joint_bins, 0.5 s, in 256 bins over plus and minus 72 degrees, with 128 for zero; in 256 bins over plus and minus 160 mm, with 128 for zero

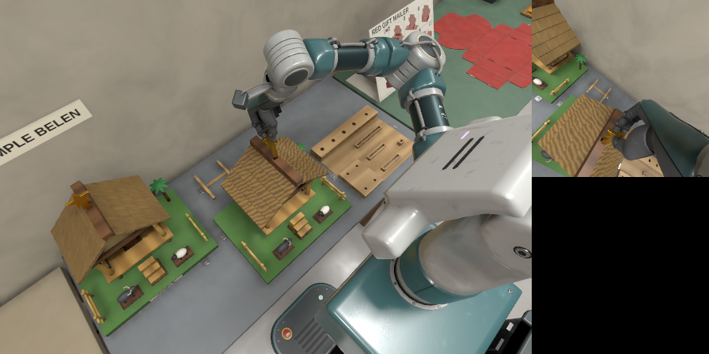R joints 98 46 -73 117 88 -102 71, 447 -97 361, -33 1 -95, 95 -1 -33, 1, tips 15 38 124, 23 54 125, 7 54 125, -9 41 57, -20 38 54. Torso joints 742. Base. Camera 123 193 897, 39 -33 -86, -67 -74 -2

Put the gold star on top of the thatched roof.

128 128 128 129 128 128 128 0 128 128 128 128 128 128 128 128 128 128 128 128 128 128 128 128 128 128 128
